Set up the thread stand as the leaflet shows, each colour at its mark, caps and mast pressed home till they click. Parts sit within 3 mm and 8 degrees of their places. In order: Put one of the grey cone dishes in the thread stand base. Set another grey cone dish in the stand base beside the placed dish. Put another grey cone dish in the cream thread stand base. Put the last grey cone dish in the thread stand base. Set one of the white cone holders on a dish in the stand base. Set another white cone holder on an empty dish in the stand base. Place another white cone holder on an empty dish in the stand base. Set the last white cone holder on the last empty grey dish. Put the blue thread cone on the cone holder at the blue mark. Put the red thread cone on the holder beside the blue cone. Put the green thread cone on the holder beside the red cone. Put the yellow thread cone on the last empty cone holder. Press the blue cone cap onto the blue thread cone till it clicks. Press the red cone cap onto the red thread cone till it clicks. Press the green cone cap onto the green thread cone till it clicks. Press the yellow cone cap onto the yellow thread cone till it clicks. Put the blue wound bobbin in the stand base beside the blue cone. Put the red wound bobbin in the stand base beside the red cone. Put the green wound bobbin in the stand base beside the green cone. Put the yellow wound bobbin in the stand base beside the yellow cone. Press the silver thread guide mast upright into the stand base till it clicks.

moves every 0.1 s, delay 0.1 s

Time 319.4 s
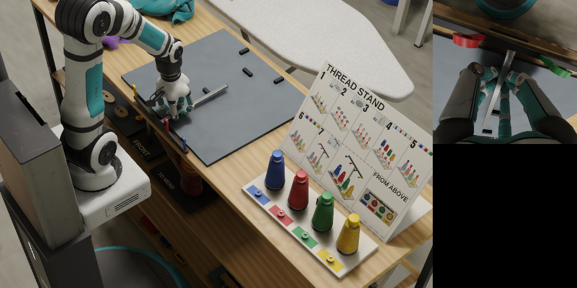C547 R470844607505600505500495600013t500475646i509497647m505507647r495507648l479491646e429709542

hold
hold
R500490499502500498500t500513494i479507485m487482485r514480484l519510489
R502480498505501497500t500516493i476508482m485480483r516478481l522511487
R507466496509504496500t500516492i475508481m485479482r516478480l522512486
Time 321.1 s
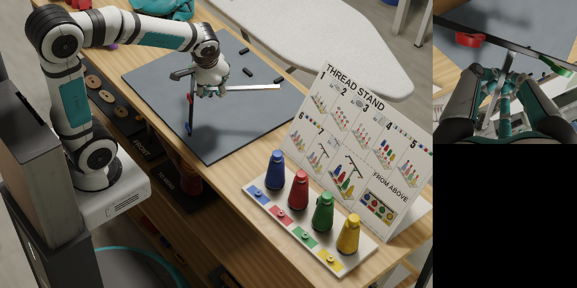C547 R501810598512593535563466570011t500477646i509498647m505507647r495507648l480491646e416707526

R523490488509516507500
R521490488509516508500
R521491488509515508500
R521492487509515508500
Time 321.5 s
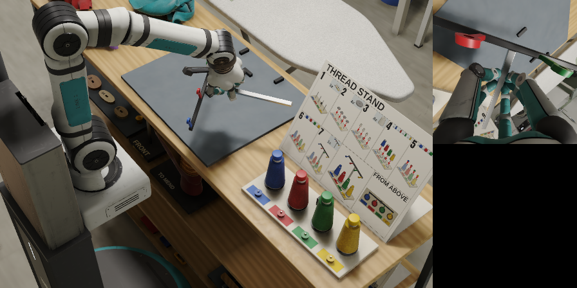C547 R511806593510589545583468545011t500477645i509498647m505507647r495508648l480491646e420707528

R520492487509515508500
R519492486510515508500
R519492486511515508500
R519493486511515508500r516477480
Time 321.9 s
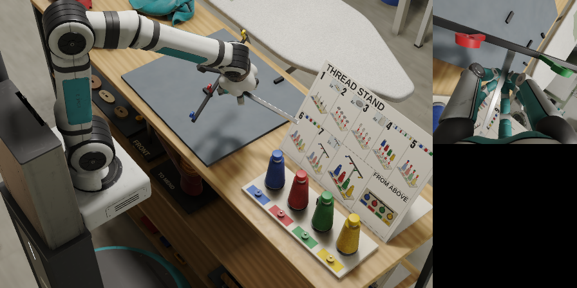C547 R520803588511583555594474521011t500477645i509498647m505507647r495508648l480491646e424707530

R518494486511514508500
R517493485511514508500
R518493485512514508500
R517493485512513507500
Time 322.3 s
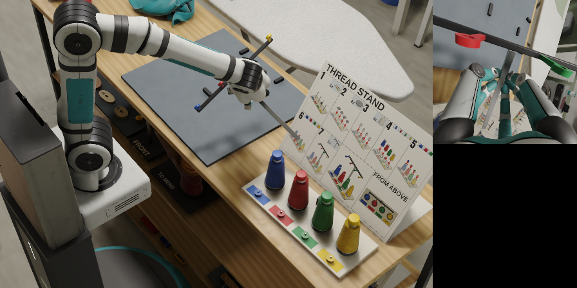C547 R527800583513575565599483499011t500477645i509498647m505507647r495508648l480491646e428708530

R517494484512513507500t500514493r516476479l520513487
R516494483513513507500
R516494483514513507500
R516494483514513507500
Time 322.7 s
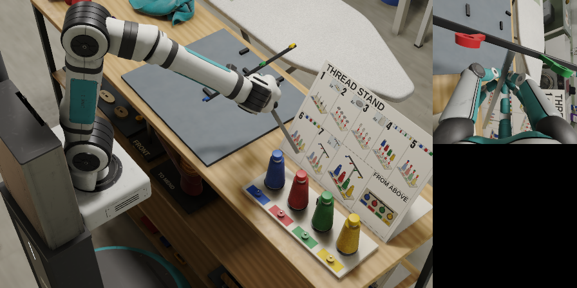C547 R534798576519564575598496478011t500477646i509498647m505507647r495508648l480491646e433708529

R516494482514513506500
R516494481514513506500
R515493481514513506500
R515493480514513505500r516476478l519514488
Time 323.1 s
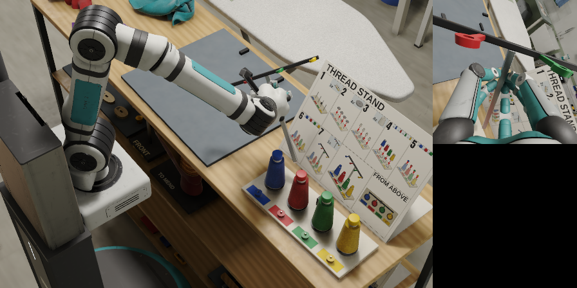C547 R542795569529550582591512461011t500477646i509498647m505507647r495508648l480492646e438709527

R515493480515512504500
R515494478515512504500
R515494477515512504500
R515493476515512503500
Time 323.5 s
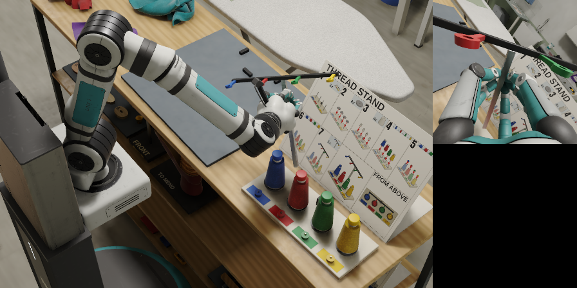C547 R549792560541534585582528449011t500477646i509498647m505507647r495508648l480492646e442710524

R516493475515513503500
R516493472515513502500
R516492470515513501500
R517492466515513501500r516475477
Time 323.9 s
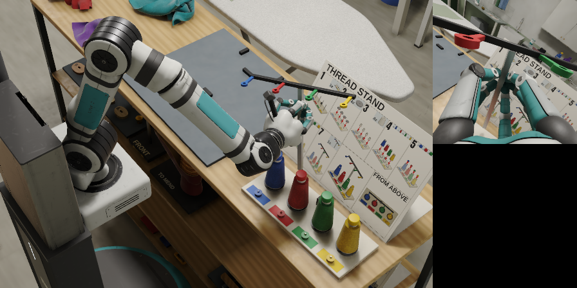C547 R557788549555517581570543443011t500477646i509498647m505507647r495508648l480492646e447712521

R518492463515513500500
R518494458514514499500
R518495454512513498500
R516500456507511499500
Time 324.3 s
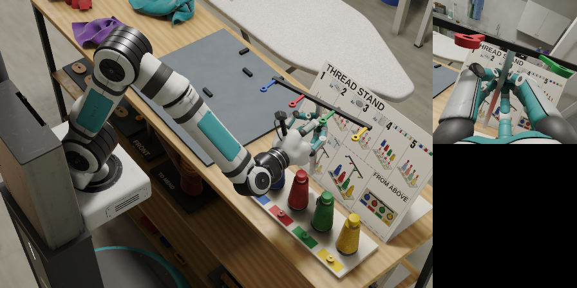C547 R566785529572499569558556441011t500477646i509498647m505507647r495508648l480492646e454715514

R513505463502508500500
R507510478501504501500
R502511491501502501500
R499507499
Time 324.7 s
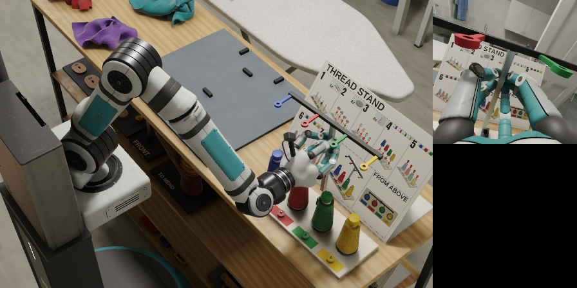C547 R570788518577498564553559439011t500477645i509498647m505507647r495508648l480492646e457717511

hold
R499499500500500501500r516474477l519514488
hold
hold
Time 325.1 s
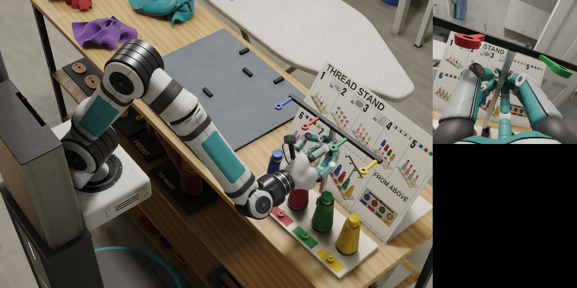C547 R570790518577498564552559439011t500477646i509498647m505507647r495507648l480492646e458718510

hold
hold
R498499501t500513494r517474476
R498499502
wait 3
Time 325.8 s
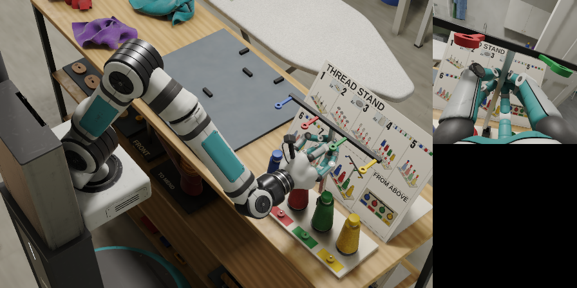C547 R570790519577499564552559438011t500477646i509497647m506507647r496507648l480492646e458718510

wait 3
R501503495500501500500
R502506491500502500500r517473475l518515489
R502505493
hold
hold
